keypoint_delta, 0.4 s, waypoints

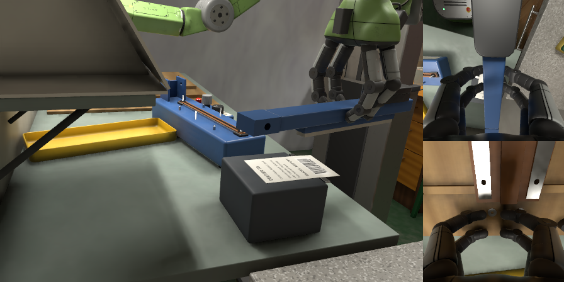R -272 283 1010, 2 100 -6, 95 0 32, 20, tips 18 -18 131, 18 18 131, -18 18 130, -18 -18 130. L 202 132 518, 0 100 0, 52 0 -86, 29, tips 18 22 146, 18 -23 146, -18 -23 146, -18 22 146. Base. Camera 292, 2 35 94, 100 -5 0

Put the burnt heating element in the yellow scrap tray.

R518450485510501504489501498t500505500i500493500m500493500r500506500 L500499500492500513507500488t500467483i501546473m501546472r501454471 B500500500
